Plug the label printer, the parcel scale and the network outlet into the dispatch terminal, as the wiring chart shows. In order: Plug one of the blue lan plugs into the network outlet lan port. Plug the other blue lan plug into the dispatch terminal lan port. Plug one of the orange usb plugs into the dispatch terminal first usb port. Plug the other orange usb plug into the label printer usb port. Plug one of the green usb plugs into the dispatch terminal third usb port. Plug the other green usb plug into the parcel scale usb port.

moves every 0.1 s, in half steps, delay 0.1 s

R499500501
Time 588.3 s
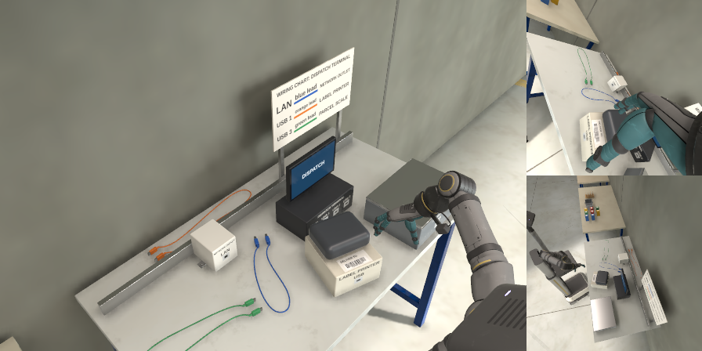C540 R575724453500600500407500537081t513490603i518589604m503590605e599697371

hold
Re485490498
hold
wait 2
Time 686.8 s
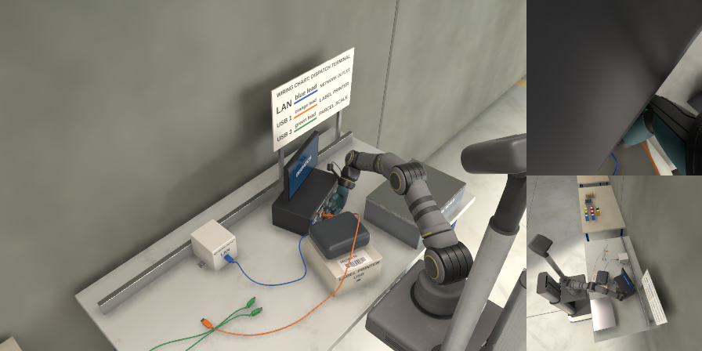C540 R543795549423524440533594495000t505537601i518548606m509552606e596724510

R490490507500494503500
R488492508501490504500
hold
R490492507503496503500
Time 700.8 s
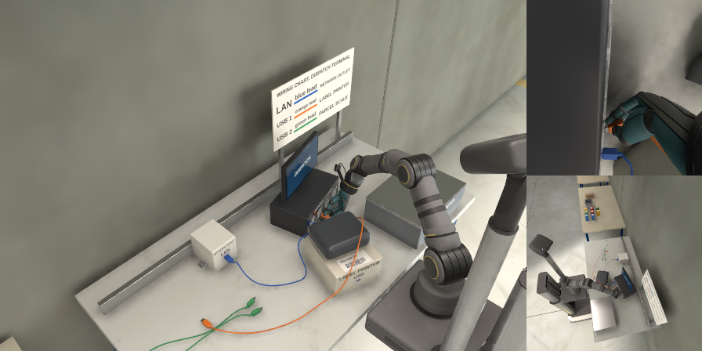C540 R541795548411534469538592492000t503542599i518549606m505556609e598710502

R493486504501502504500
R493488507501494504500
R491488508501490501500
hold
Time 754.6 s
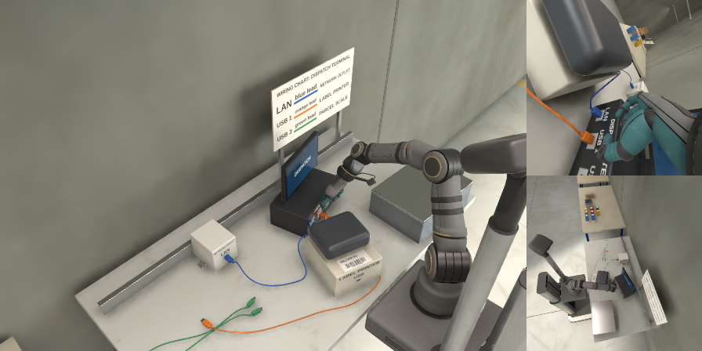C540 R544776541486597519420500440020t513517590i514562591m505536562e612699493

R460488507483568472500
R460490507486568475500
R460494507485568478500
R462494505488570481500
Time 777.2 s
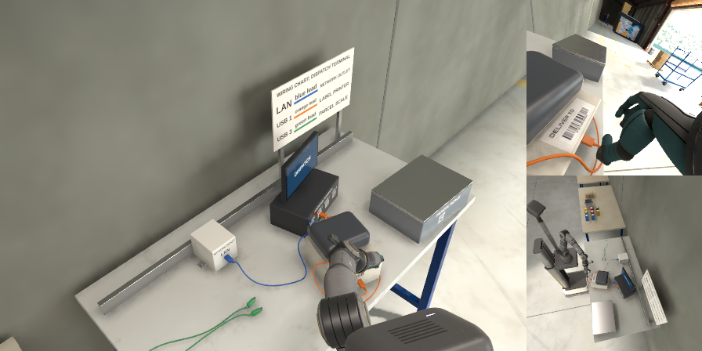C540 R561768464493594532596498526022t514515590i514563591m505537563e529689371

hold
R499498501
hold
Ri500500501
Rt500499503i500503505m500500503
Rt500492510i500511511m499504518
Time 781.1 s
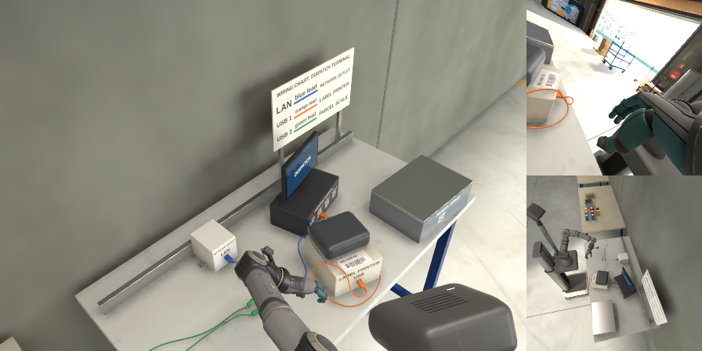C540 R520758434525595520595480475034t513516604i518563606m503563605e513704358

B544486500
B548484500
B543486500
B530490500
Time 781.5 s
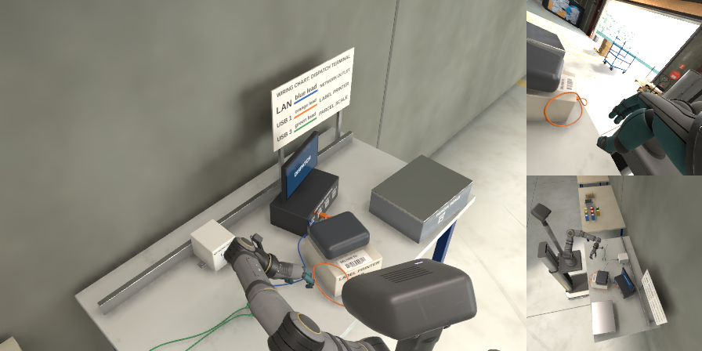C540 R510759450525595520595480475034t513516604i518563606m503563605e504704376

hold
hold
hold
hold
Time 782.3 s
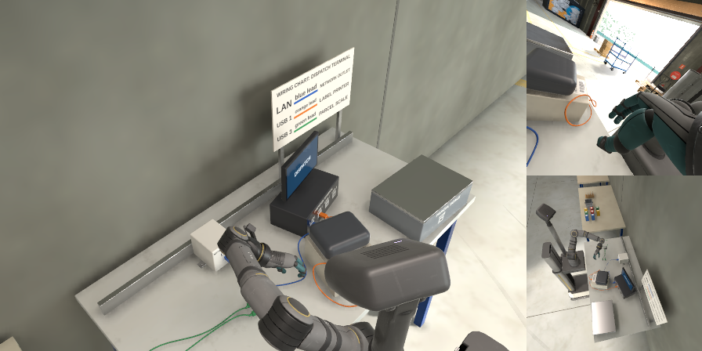C540 R508758455525595521595480475034t513516604i518563606m503563605e502704379

R462538494504510513500
R436564496508518517500
R419580501509524519500
R400588510512532513500
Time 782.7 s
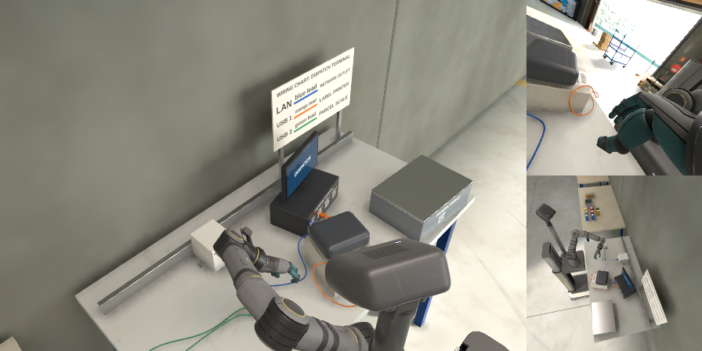C540 R500766454520595522594488468034t513516604i518563606m503563605e498707381

R389590518512538508500
R384590522513542499500
R390588522512542492500
R409586519510536491500
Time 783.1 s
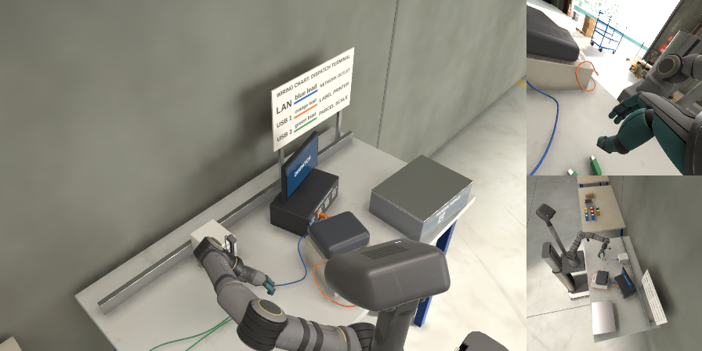C540 R485778456523594524586492450034t513516604i518563606m503563605e490717388

R429582514508530490500
R454574509505522493500
R473562506503514497500
R487542504
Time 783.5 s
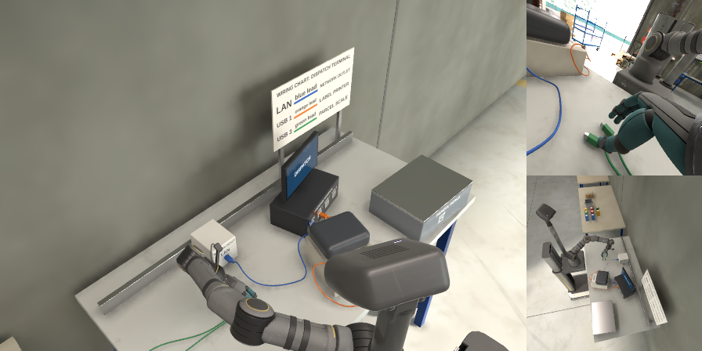C540 R474792458532592524576490436034t513516604i518563606m503563605e483735401

hold
hold
hold
hold
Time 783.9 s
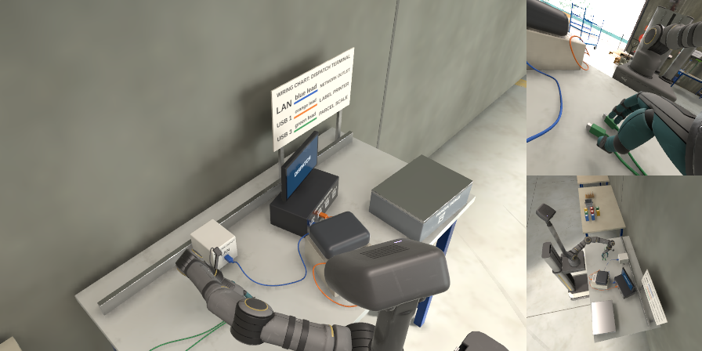C540 R473795459532592524576490435034t513516604i518563606m503563605e483737402

R516502518t500503500i500497500m500497500
R533506533500498500500t500505500i500494500m500495500
R543508544500496500500t500505500m500495500
R543512542t500504500i500495500m500495500
R530520530500496500500t500504499i500496499m500498499
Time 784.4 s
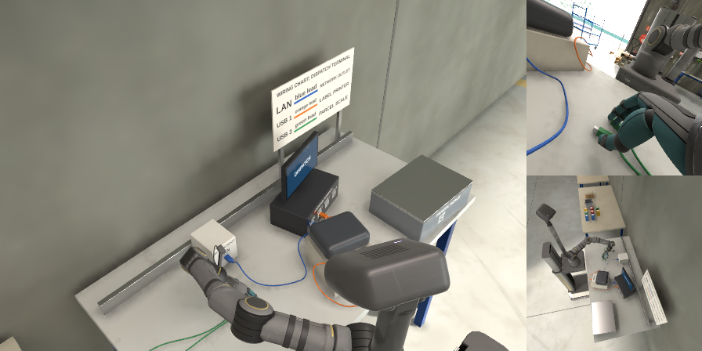C540 R476795462532592524576490436026t513520604i518558606m503559605e483737404

R518528516t501515496i499489497m500494498
R507532507t500502500i500498500m500499500
R501530501t501508498i500494499m500496500
R495520491t499494502i501506501m500502501
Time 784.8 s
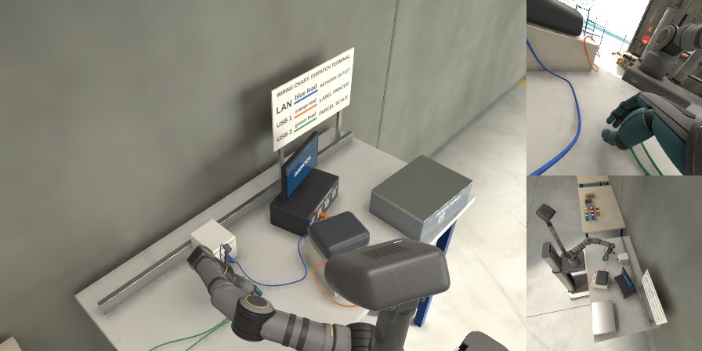C540 R480800466532592524577490437012t513528603i517551604m503554605e483739405

R487510482i500505501
R480502475
R479500474
R480500475
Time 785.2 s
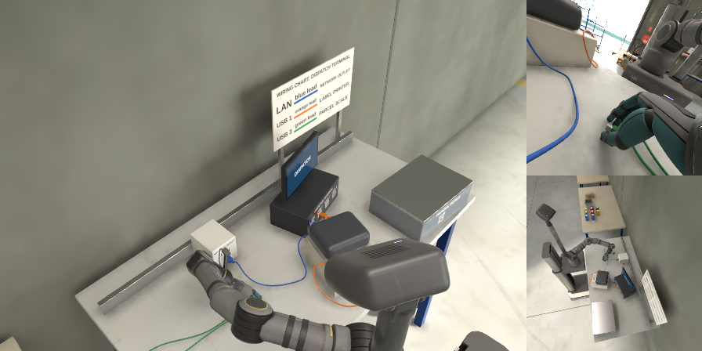C540 R478802463532592524577490437019t513524604i518555605m503555605e483739404

R485500481
hold
R499502499
hold
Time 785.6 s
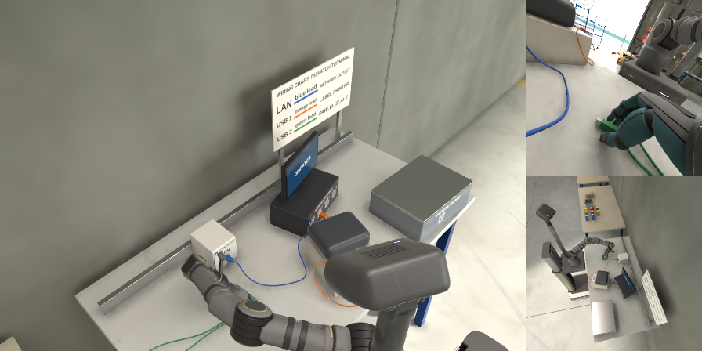C540 R476802460532592525577490437019t512524605i518556605m503555605e482739403

hold
hold
R504502504t500506500i500494500m500495500
hold
R504504504i500494500
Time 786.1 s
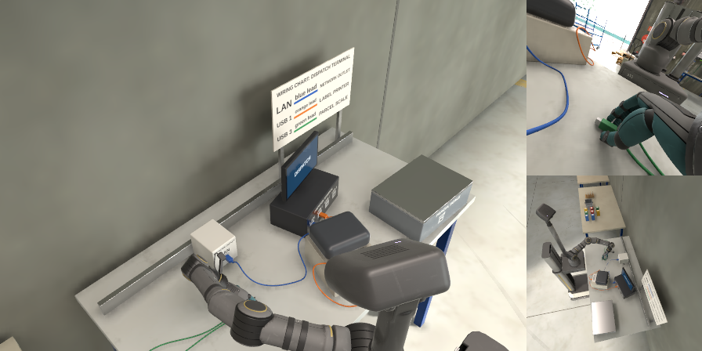C540 R476802460532592524577490437012t513527605i518552606m503553605e482739403

Rt500505500i500494500m500495500
Rt500505500i500494500
Rt500500499i500499499m500496500
Rt500500499m500495500
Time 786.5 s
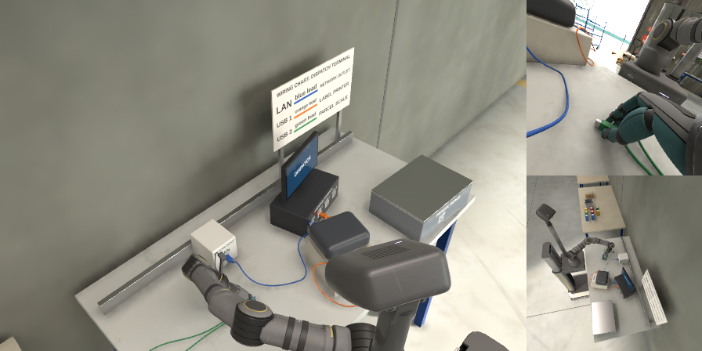C540 R476802460532592524577490437007t512529605i518549607m503550605e482739403

Rt500504499i500495499m500499500
Rt501512497i500490498m500498499
Rt502520493i499486495m500496498
Rt503523491i498484493m500494497
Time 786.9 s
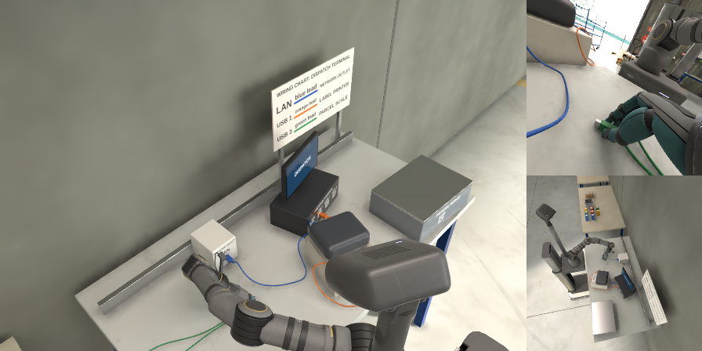C540 R476802460532592524577490437006t512530605i518547606m503550605e482739403

hold
R500500503500498500500i500484493
R500482503497496503500i503483493
R498458504497494508500m501495498
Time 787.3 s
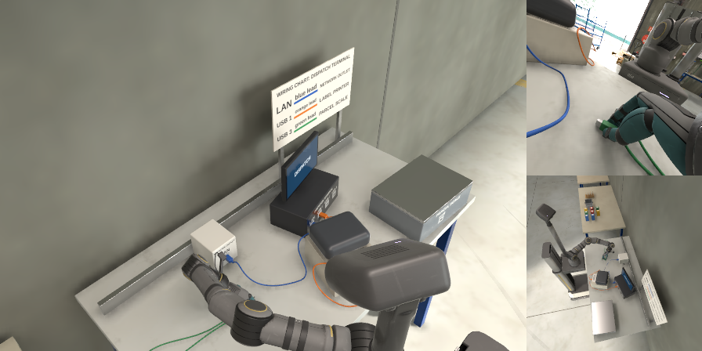C540 R476802461532592524577490437005t512531605i517547606m503549604e482739403

R494422511494488517500t503519493i498486495
R488398516492482527500t502516495i499488496m500496499
R482380525487474536500t502516494i499488495e527418494
R476376530484470545500
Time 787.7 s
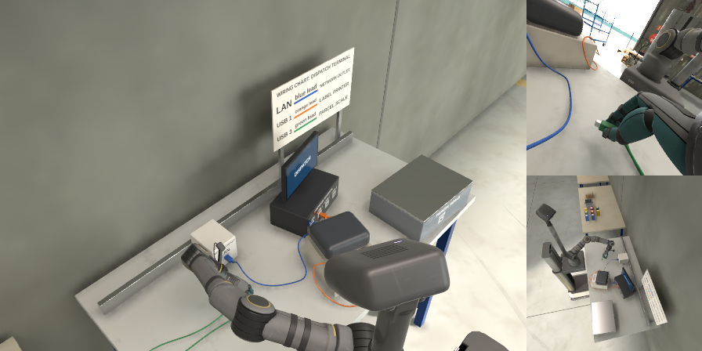C540 R474788463518596522583497445005t512530605i518547606m503549605e485729401

R474380534482466549500
R473390536484466550500
R476408536485468549500
R476424533488472546500
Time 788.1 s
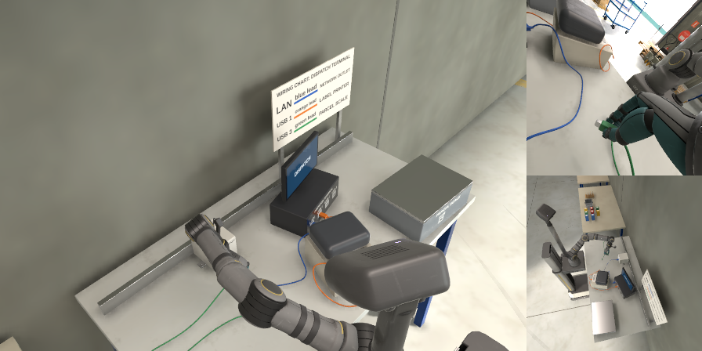C540 R469773467493599515590513458005t511530605i517547606m503549605e490719403

R480444529491476541500
R485460525494480535500
R491476517496486522500
hold
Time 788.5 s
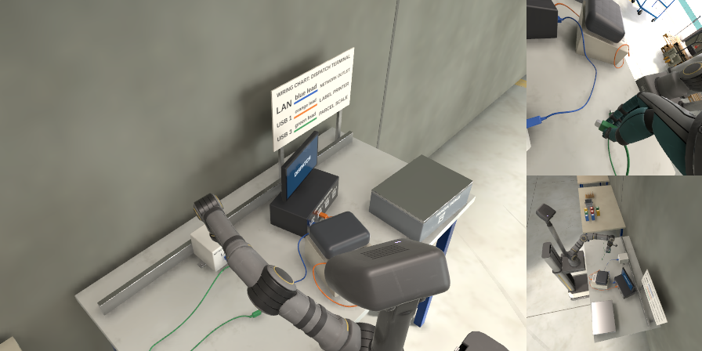C540 R465764471470595508590531469005t511530605i517547606m503549605e495712406

hold
hold
R501500501501500501500
R501500501
hold
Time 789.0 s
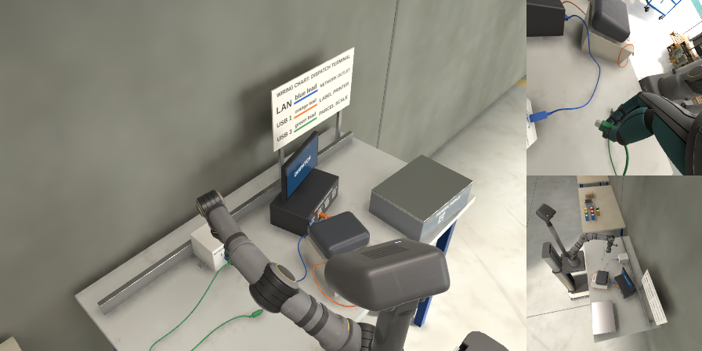C540 R465763471467594507589534470005t511530605i517547606m503549605e497711407

hold
hold
Rt504516494m501496498 B500496500
B500488500
B500478500
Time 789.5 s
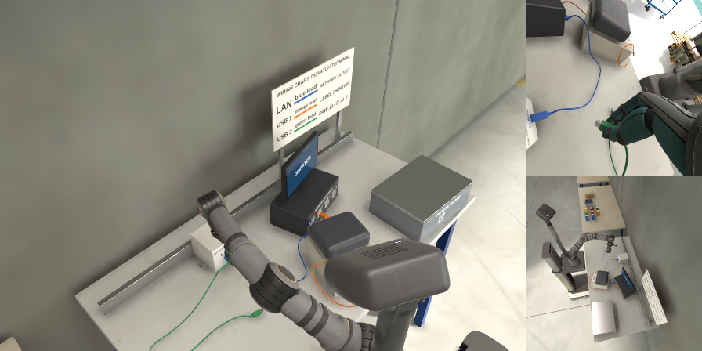C540 R465763472467594507589534471005t512530605i517547606m503549605e498711408

B499468500
B499460500
B499452501
B499445501
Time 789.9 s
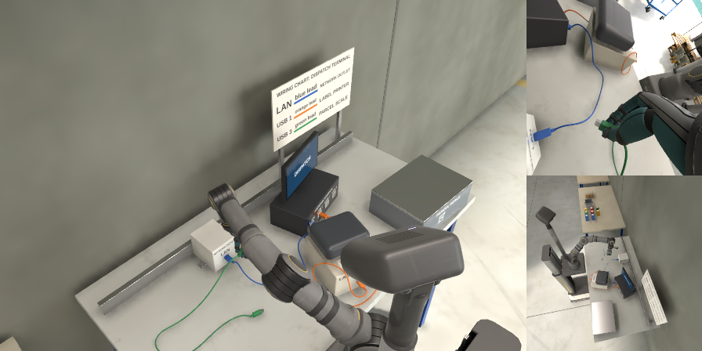C540 R475763481467594507589534470005t512530605i517547606m504549605e509711418

B498439500
B498433500
B498429500
B499426501
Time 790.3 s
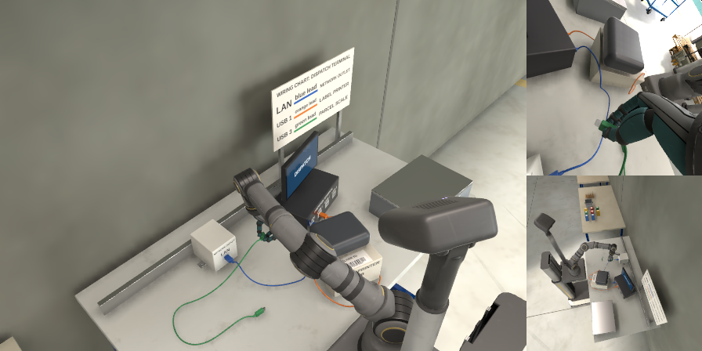C540 R493763498467594507589534471005t512530605i517547606m504549605e528711436

B498425501
B498424501
B498425500
B499427500
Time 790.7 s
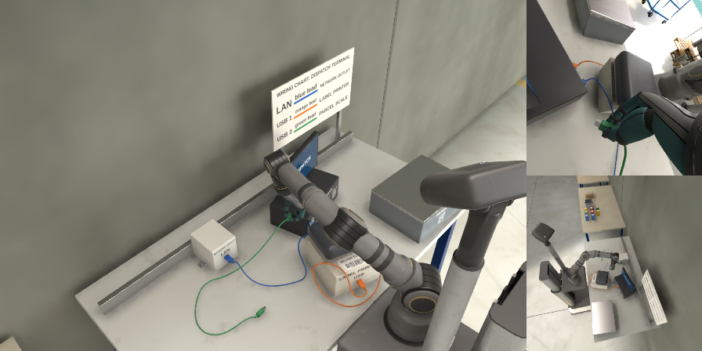C540 R515763519467594507589534471005t512530605i517547606m504549605e550711457

B499430500
B498434501
B498440501
B499446500
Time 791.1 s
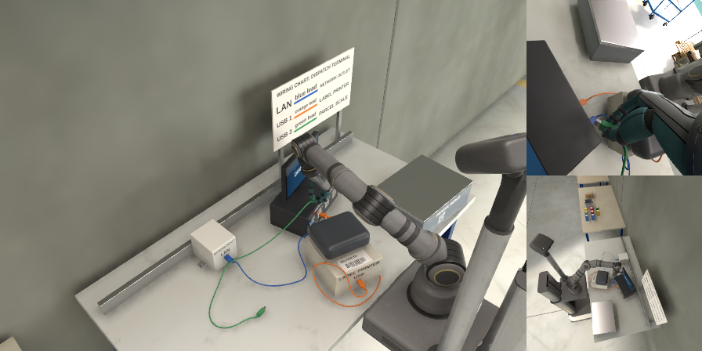C540 R535763538467594507589534471005t512530605i517547606m504549605e569711475

B499453500
B499461500
B499471500
B500480500
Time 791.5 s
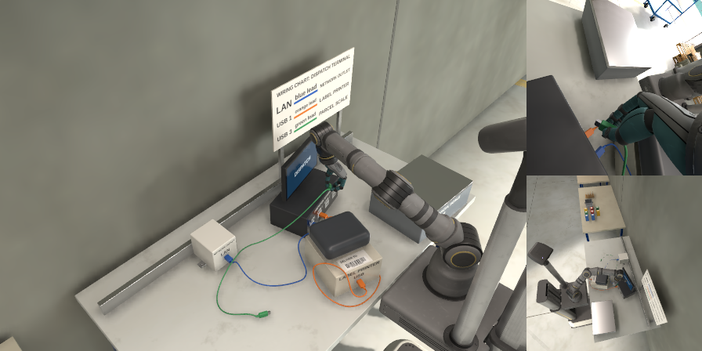C540 R547763550466594507589534471005t512530605i517547606m504549605e579711484

B500489500
hold
hold
hold
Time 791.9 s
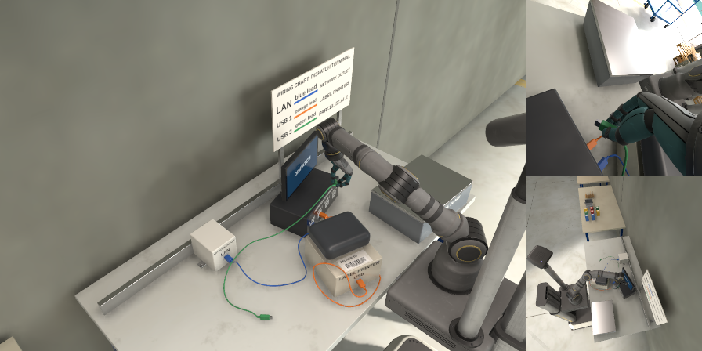C540 R551763553467594507589534471005t512530605i517547606m504549605e583711488

hold
R498496510498494510500
R498492518496486522500
R500496530493476536500
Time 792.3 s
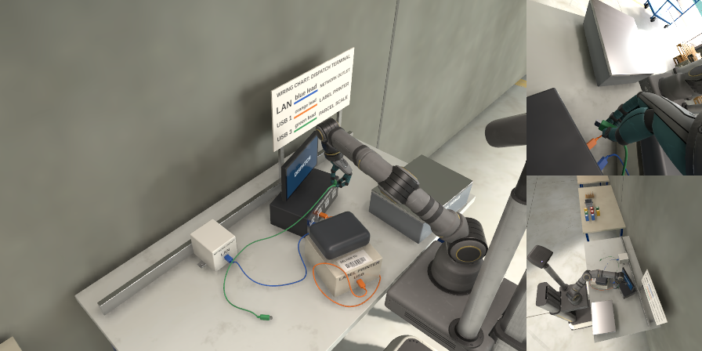C540 R550763554465593506589536472005t512530605i517547606m504549605e584710489

R505506538491468546500
R515520546488464552500
R520534549485462555500t503518493i500487495m500495498
R529546549485460555500t503520492i500486494m500495497
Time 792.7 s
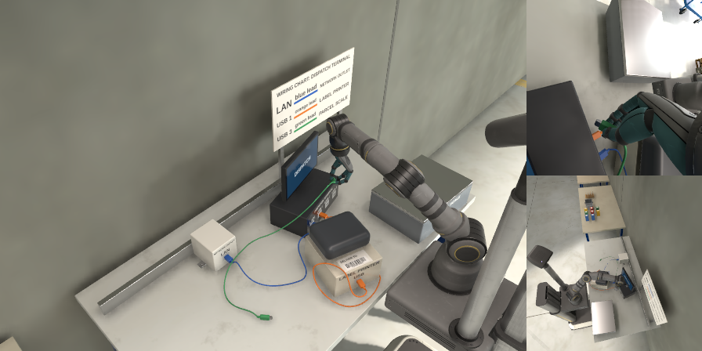C540 R550764559444582493582555483005t512530605i517547606m504549605e589707494

R533554548486458556500t503522491i499484494m500494497
R535558544490458558500i499485494
R537560537492460559500t504522491
R535558530496462561500i500484493
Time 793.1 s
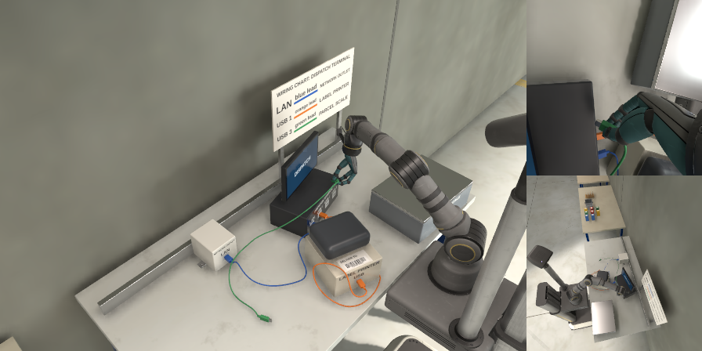C540 R554771565426561473565576495005t512531605i518547606m504549605e594708504

R537558523500466562500i497486494
R538556514503468562500
R536556510504472561500i502483493m500495498
R531558507505476555500
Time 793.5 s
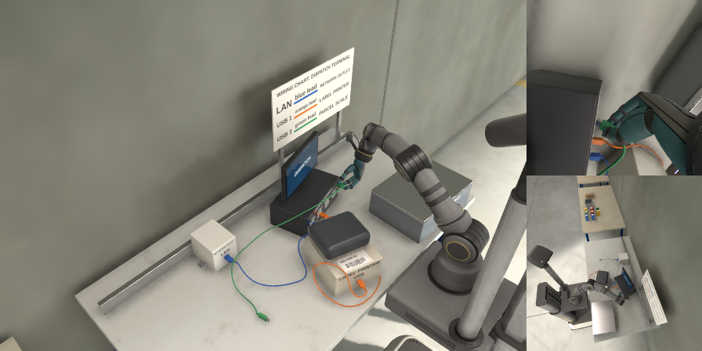C540 R559780568417534457536593504005t513531605i516548606m503548604e600711513

R522564507504480548500t502516494i499488495m500497498
R510564508503484538500t502517494i495492497m500495498
R500562508500488527500t502517494i495493497e504556543
R495544507501494516500i497490496
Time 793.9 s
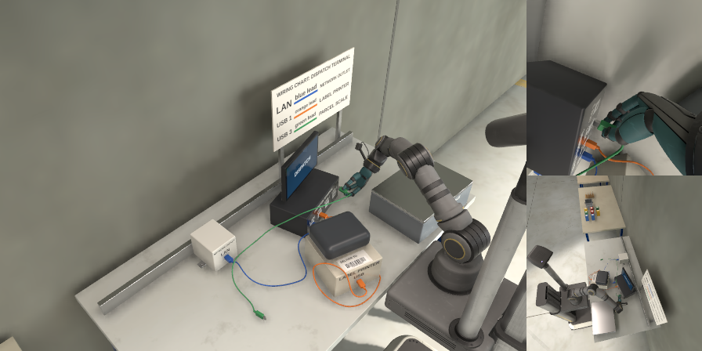C540 R562788569415515449513599508005t513530605i520546606m503550605e603716520

R496526504t502516494
hold
hold
hold
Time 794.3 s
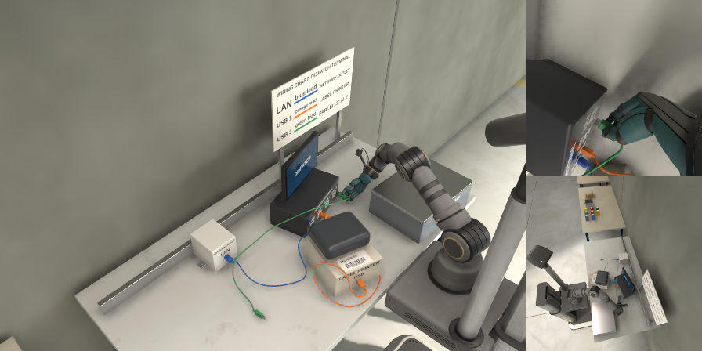C540 R562793570416509446506599508005t513531605i518548606m503549605e602721523

hold
R499504501495498494500
R497506503488496487500
R494510503482494481500
R493510504481494479500i499488495
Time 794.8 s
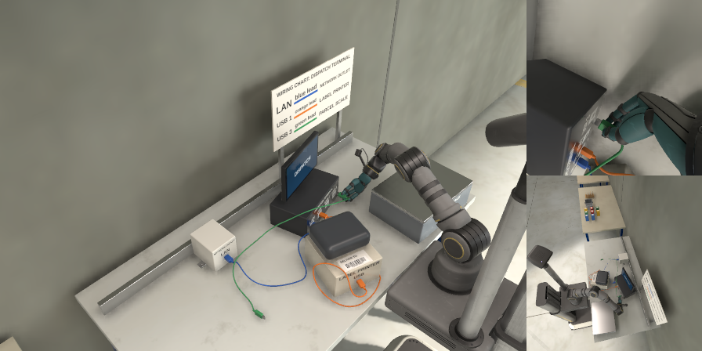C540 R562794570417511445510599505005t513531605i518548606m503549605e602724524

R493510504i499487495
R493508504i499488495
R496500504t502518493i499486494m501495497
R496494504499500499500t502516495i500488496
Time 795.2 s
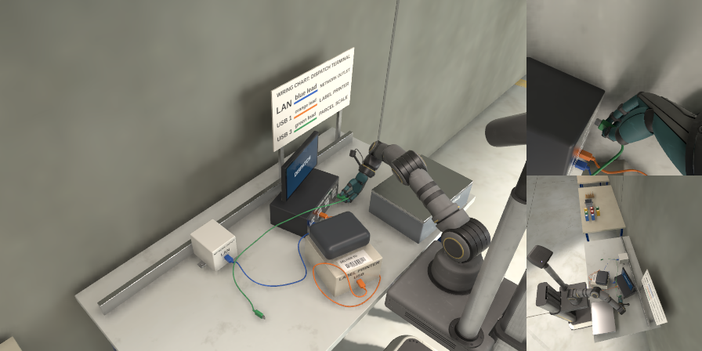C540 R560795570419513443517598499005t513531605i517548606m503549605e601727525

R497498503m500496498
R497506503t502516494
R499502501
R497494503
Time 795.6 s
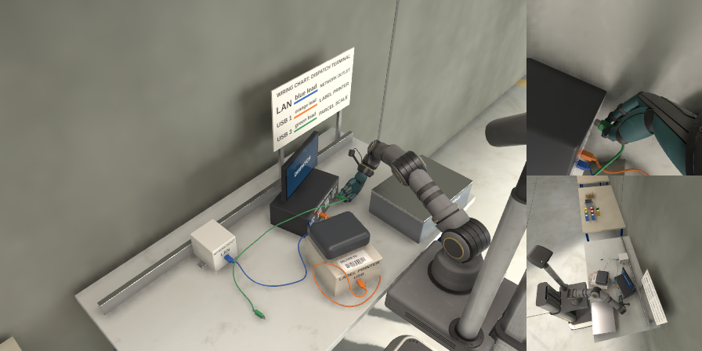C540 R560796571419514443518598498005t513530605i520547606m503550605e601728526

R497496503
R496504501
R494502500
R492496497
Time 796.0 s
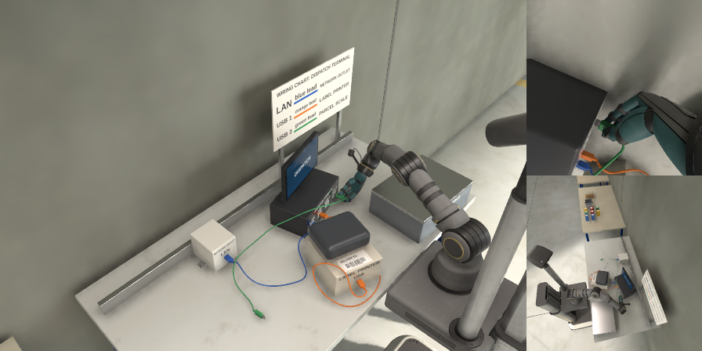C540 R560795571419514443518598498005t512530605i519547606m503550605e601728526

R492494497500496500500t504518493i497489495m501494497
R490498495500492500500t504520492i497487494m501493497
R493500501500486500500t504521491i498485493
R494500505500480500500i499484493
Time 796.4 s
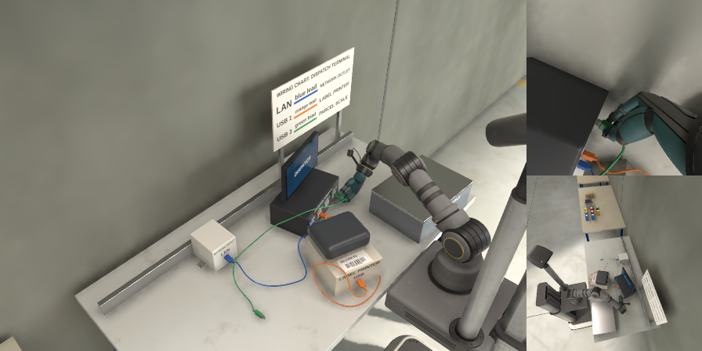C540 R559795570420514442518598498005t512531605i517547606m503550605e601728526

R497500511500476500500
R497500514500474500500m500492497
R497500511499484501500
R497500506499494501500
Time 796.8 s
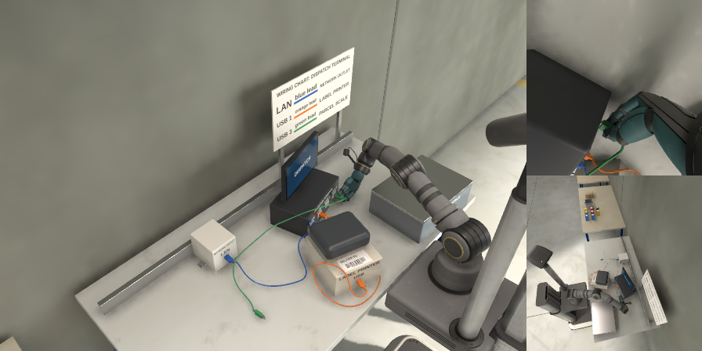C540 R559795572428514432518598501005t511531605i517547606m503549605e602736529

hold
hold
R497500500
hold
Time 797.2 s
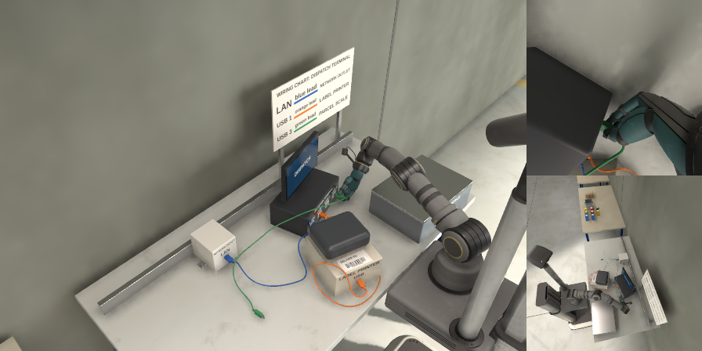C540 R559795572429513431518598500005t511531605i516547606m503549605e603736530

hold
hold
R494500503t508531484i499477489m501490495
R493498504501502499500t509539475i499471483m502486492
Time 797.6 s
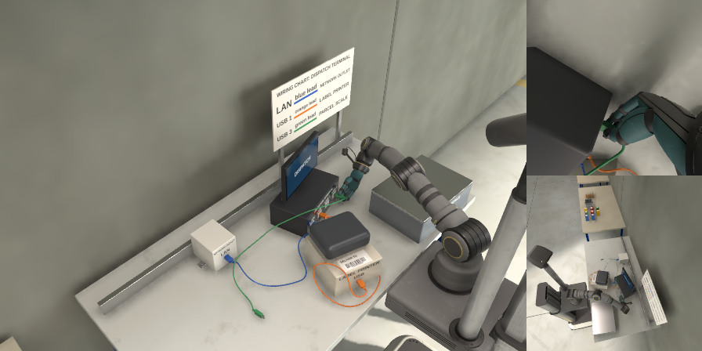C540 R559795572429513431518598500004t511531604i517547606m503549605e603736529

R488498505497504494500t509540474
R487496507496506490500m500485492
R483494508493506487500t510539475m497484491
R481494506492506488500
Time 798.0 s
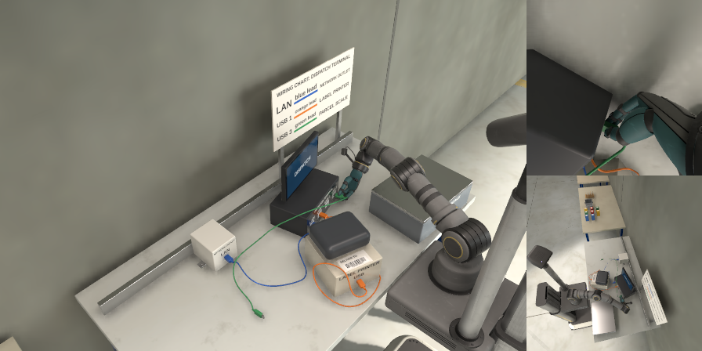C540 R558795572428515432522598498003t509532604i518547606m503550605e602737530

R480496508493508490500
R478496506496508496500
R480496505t510539474i498470482m499486493
R483496505
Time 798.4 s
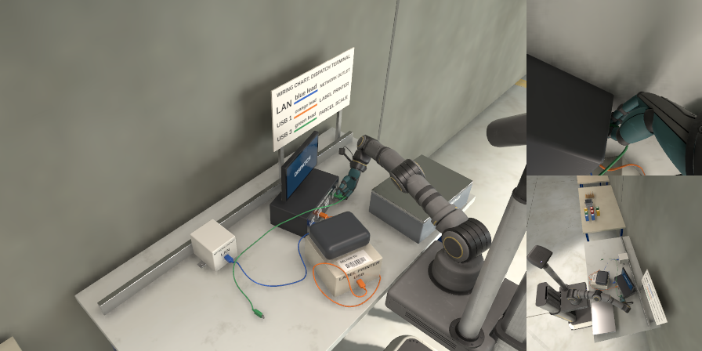C540 R557795573426516434526596494003t508533604i517547606m504550605e603739530

R486496505501500501500
R488496505501496501500
Rm503484492
hold
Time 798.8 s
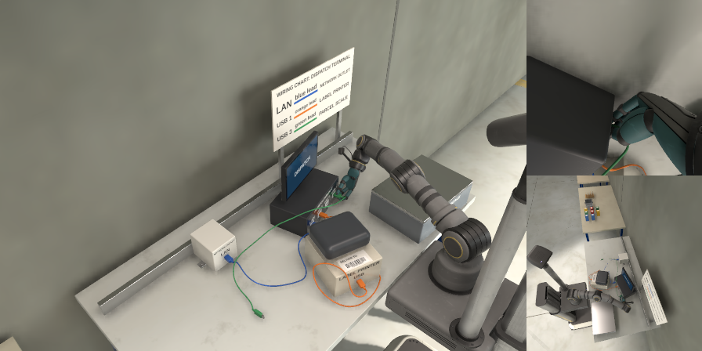C540 R556795573427516433527596495003t506534603i517547606m502551605e603740531

hold
Rt512537476i498469481
hold
hold
R499498499505498509500
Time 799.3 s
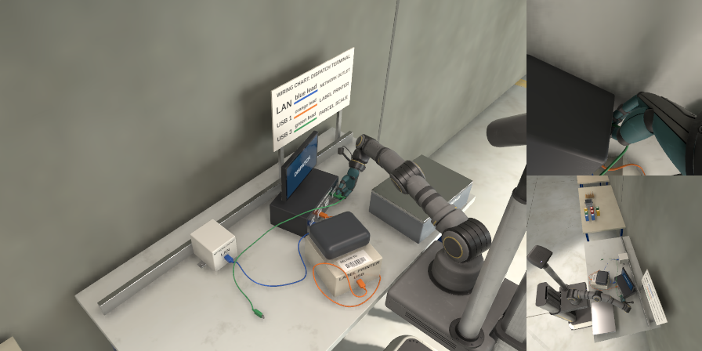C540 R556795573427516433527596494002t507534603i518547606m506551605e603741531

R506500495508496515500
R507500493508494515500
hold
R504498496
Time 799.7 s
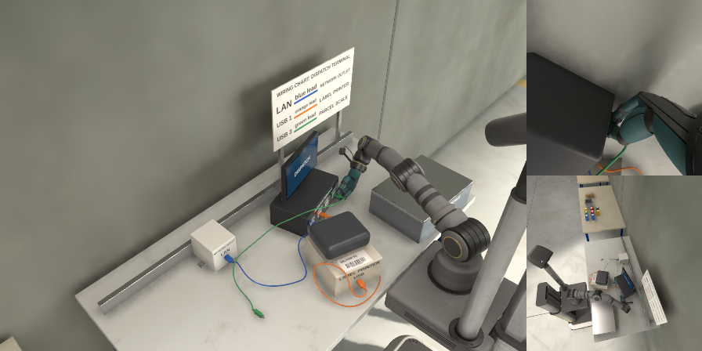C540 R557795573428514432521598498003t509533604i518547606m507550605e603738530

hold
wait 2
R501496499t505521491i498483493m498491496
R501494499t499500500i500499500m500499500
R501492501t500499500i498501500m500501500
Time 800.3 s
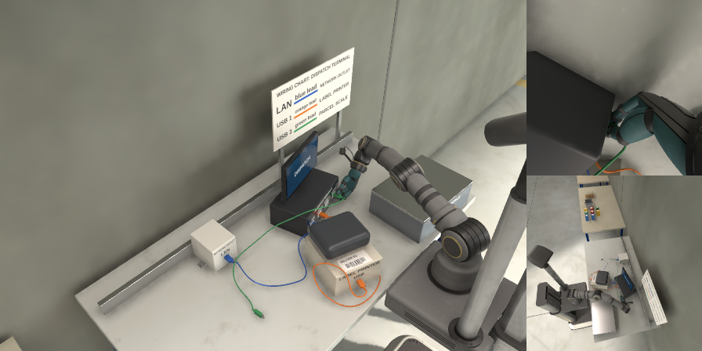C540 R557795573428514432521598499004t510533604i522547606m506551606e603738530

R503490503t499499500i496502500m501501500
R510492508t499499499i498501499m500502499
R519492512t500498499i499501499m501502499
R528492518t501491500i499508498m500508499
